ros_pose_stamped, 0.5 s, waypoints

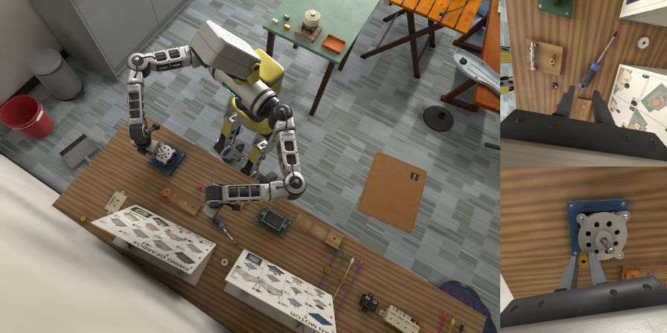R 505 -127 100, 0 0 -100, -43 90 0, 21. L 464 295 163, 0 0 -100, 97 25 0, 33. Base. Camera 600 582 1394, -27 -25 -93, -72 69 3
right_pose: {position: {x: 0.5054, y: -0.1269, z: 0.1001}, orientation: {x: -0.221, y: 0.975, z: 0.001, w: 0.001}}
right_gripper: {position: 0.0208}
left_pose: {position: {x: 0.4645, y: 0.2947, z: 0.1628}, orientation: {x: 0.612, y: 0.791, z: 0.001, w: 0.002}}
left_gripper: {position: 0.0327}
base: {forward: 0.0000, left: 0.0000, turn_left: 0.000}

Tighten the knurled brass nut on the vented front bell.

right_pose: {position: {x: 0.5055, y: -0.1272, z: 0.1000}, orientation: {x: 0.367, y: 0.930, z: 0.000, w: 0.001}}
right_gripper: {position: 0.0000}
left_pose: {position: {x: 0.4644, y: 0.2945, z: 0.1632}, orientation: {x: 0.612, y: 0.791, z: 0.001, w: 0.002}}
